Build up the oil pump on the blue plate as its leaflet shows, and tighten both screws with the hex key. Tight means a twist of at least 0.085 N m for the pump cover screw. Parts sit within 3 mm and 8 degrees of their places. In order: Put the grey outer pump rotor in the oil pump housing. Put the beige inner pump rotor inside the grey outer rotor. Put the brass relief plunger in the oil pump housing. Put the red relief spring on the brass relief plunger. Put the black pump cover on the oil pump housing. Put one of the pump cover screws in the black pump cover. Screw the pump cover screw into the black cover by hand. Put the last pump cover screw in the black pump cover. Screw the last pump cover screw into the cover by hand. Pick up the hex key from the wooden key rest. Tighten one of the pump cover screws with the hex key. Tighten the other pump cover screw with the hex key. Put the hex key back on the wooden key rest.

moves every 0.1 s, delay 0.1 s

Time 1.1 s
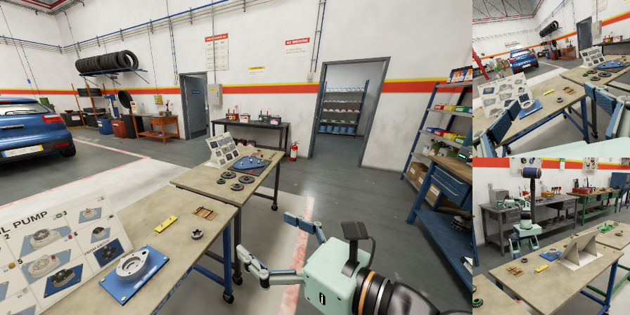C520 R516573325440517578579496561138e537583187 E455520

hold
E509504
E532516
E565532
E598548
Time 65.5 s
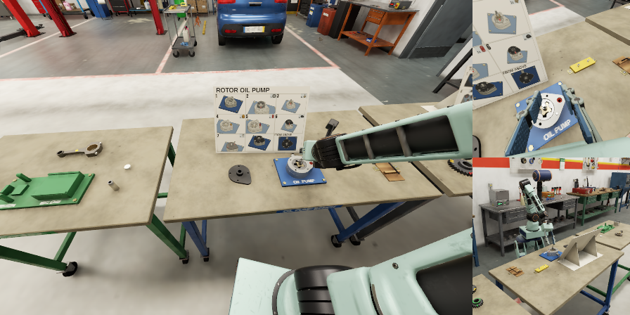C548 R573618362530569565595483475048e562504258 E512548

R481496498499513491500
R481500497498513492500
R480500497498513492500
R478501497498513492500
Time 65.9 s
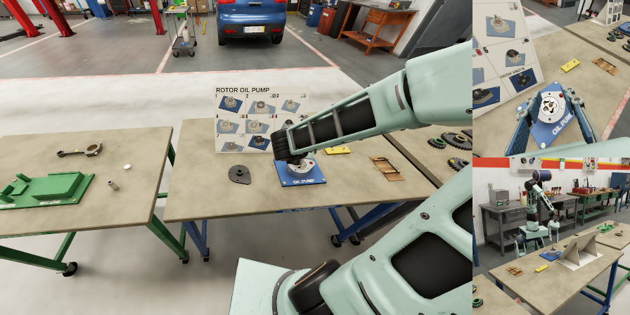C548 R564616361553564556584469456048e559506271 E512548

R471504497498514492500
R464507496498515492500
R458510495497515493500e476534562
R451513493498511498500e473532550
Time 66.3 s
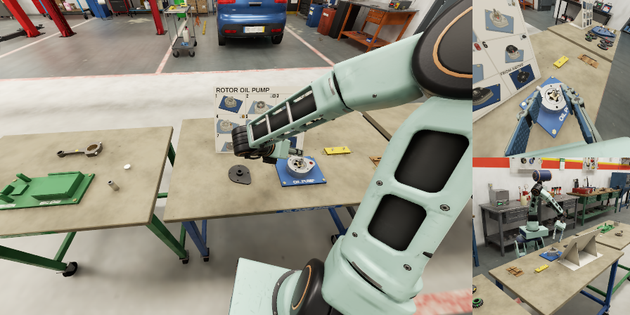C548 R551617359570558540569458441048e556516296 E512548

R446517493501506505500e474524534
R443519493504499512500e481513517
R442521495506493518500e491503505
R445521496509488523500e502496496
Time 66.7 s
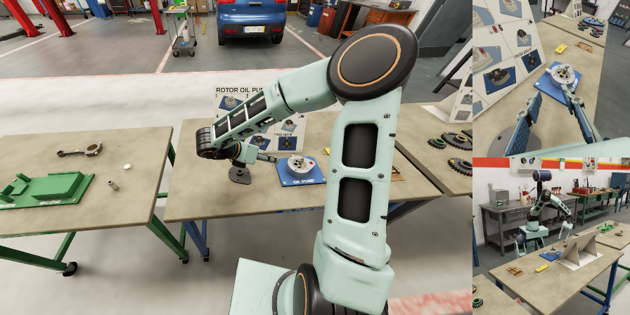C548 R525625356568564536567464435048e545526312 E512548

R450521497510486524500e508495493
R460520498508487520500e507499498
R470518500506491514500
R482515501503495508500
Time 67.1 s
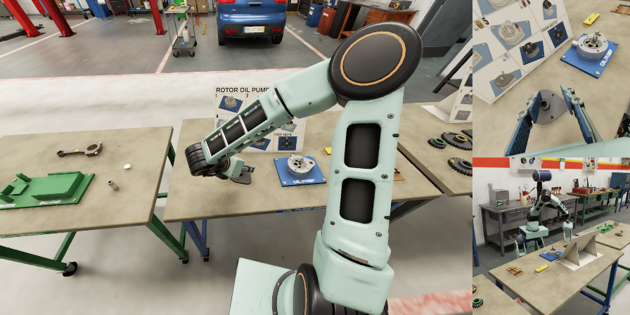C548 R508633355542573553583492445048e546526311 E512548

R493511501
R499505501500499501500
R500501501
hold
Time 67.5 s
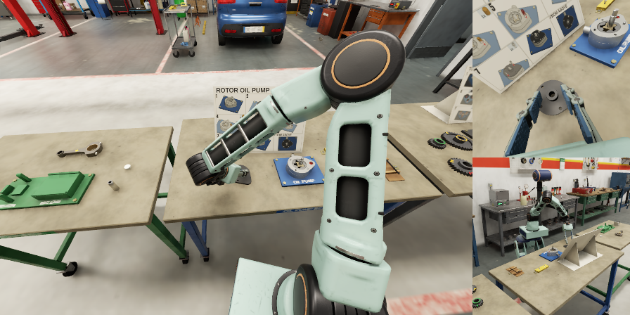C548 R503638355535574557585500448048e545528313 E512548

hold
R501505502
R502509504
R503512505
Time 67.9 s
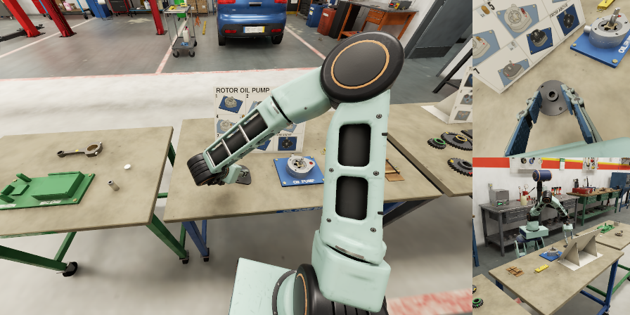C548 R503640356535574557586500448048e545529315 E512548

R503511505
R501506503501499500500
R500502501
hold
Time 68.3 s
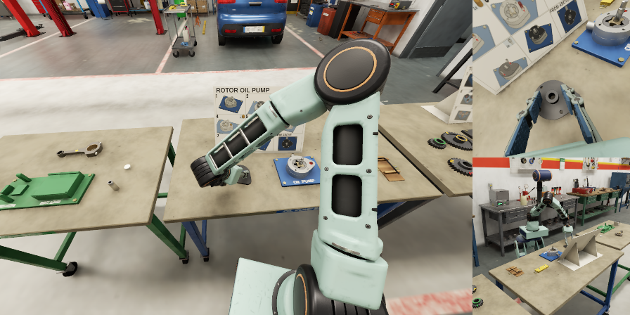C548 R504643357534574558586500449048e545531316 E512548

hold
R500500500500500500472
hold
hold
hold
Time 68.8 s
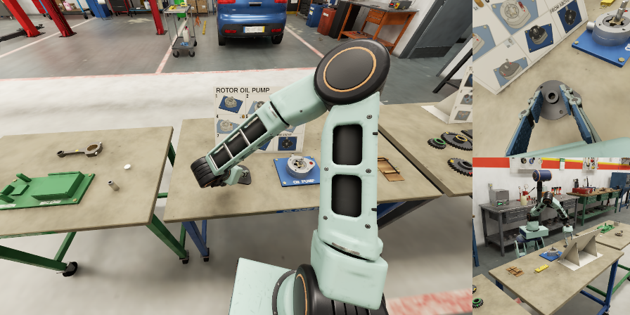C548 R504643358534574558586500449037e545531316 E512548

hold
hold
hold
hold
R500495500
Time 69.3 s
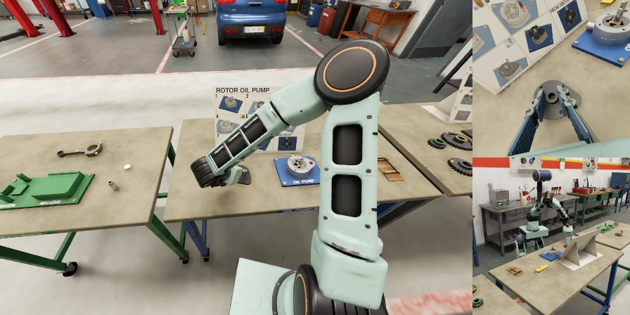C548 R504643357534574558586500449029e545531316 E512548

R502489500
R511482500500498500500e516485483
R521477501500495500500e527478473
R530475502500490500500e536472459
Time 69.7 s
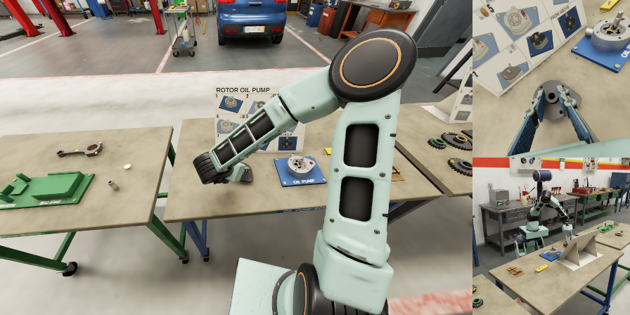C548 R509636358532574559588500452029e551525309 E512548

R534475503500485499500e536468446
R534479502501485499500e527468439
R530483501501486499500e517475442
R529486502500487499500
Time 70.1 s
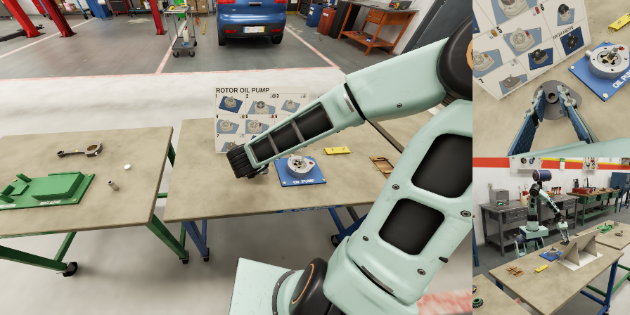C548 R521628359520574564595501470029e562514291 E512548

R529487502500488499500
R528487501500488499500
R529487501500488499500e510493455
R532486502500487499500e512497457
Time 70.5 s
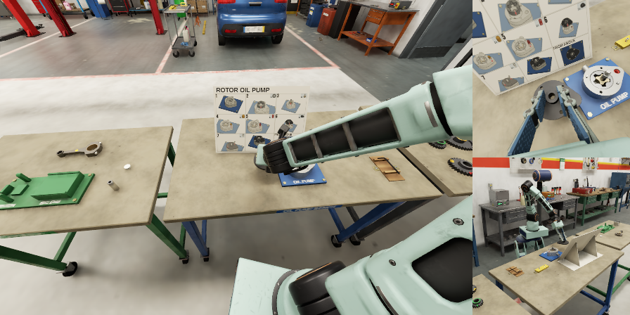C548 R534621360506574567600500491029e569507264 E512548

R533486503500486499500e511499460
R534486503500486500500e496496465
R533486503501487500500e460486477
R534488504501486500500e440483497
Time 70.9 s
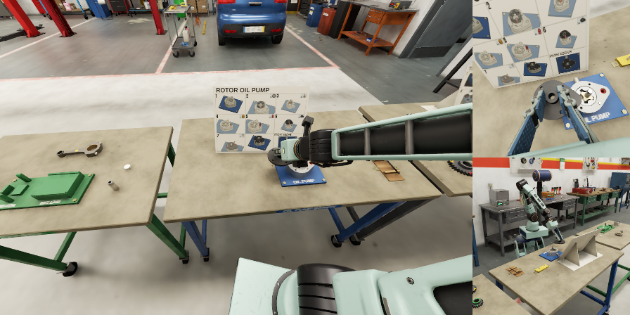C548 R548615361491574567599501513029e564504250 E512548

R537489503500484499500e468493508
R540493502500484500500e511503507
R537500501500486500500e538510505
R526509501500490500500e540512505
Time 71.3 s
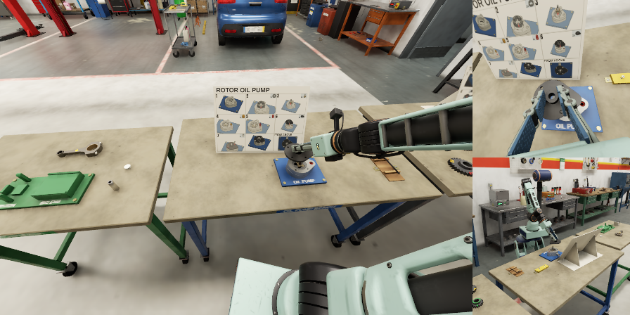C548 R564613362476574563594500535029e564504253 E512548

R514511501
R505509500
R501504500
hold
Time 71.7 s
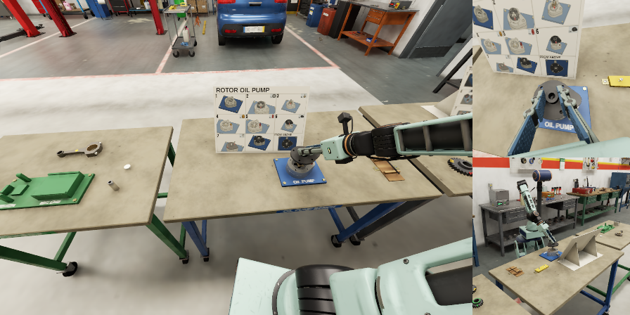C548 R568617362474574562592500539029e572507254 E512548

hold
hold
R500501500500499500500
R501504501500499501500
R502505501
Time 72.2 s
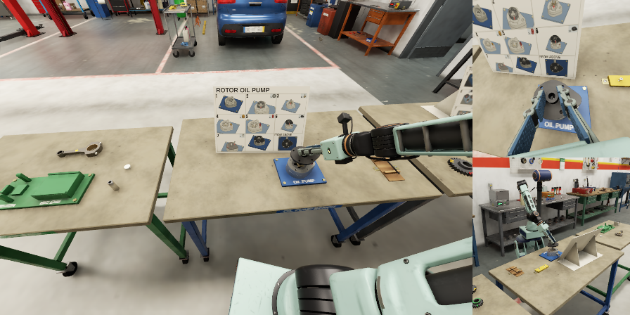C548 R568617362474574562592500539029e572507254 E512548

R501505501499500501500
R501505500
R500505500
R501505500
